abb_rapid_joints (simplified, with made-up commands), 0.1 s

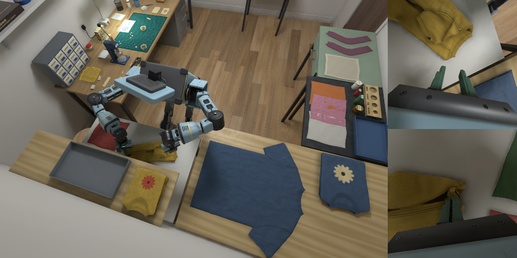R joints 140 35 -109 101 81 -69 38, 601 -162 38, 34 0 -94, 48 -86 17, 3. L joints 154 41 -107 101 112 -88 -78, 516 203 155, 0 -1 -100, -71 71 0, 33. Torso joints 278. Base. Camera 891 562 1382, -41 -20 -89, -30 95 -7
T_ROB_R: MoveAbsJ [139.6,34.6,-109.4,100.9,81.0,-68.7,38.1], v10, fine, tool0;
T_ROB_R: g_MoveTo 3.1;
T_ROB_L: MoveAbsJ [154.2,40.7,-106.8,101.3,112.3,-88.4,-77.9], v10, fine, tool0;
T_ROB_L: g_MoveTo 33.0;
Set_torso [278.3];
Set_base [0.0,0.0,0.0];

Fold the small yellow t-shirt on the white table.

T_ROB_R: MoveAbsJ [138.4,32.7,-109.3,96.6,78.1,-66.8,33.7], v200, fine, tool0;
T_ROB_R: g_MoveTo 5.8;
T_ROB_L: MoveAbsJ [154.1,40.8,-106.9,101.4,112.2,-88.3,-77.8], v10, fine, tool0;
Set_base [0.0,0.1,0.0];
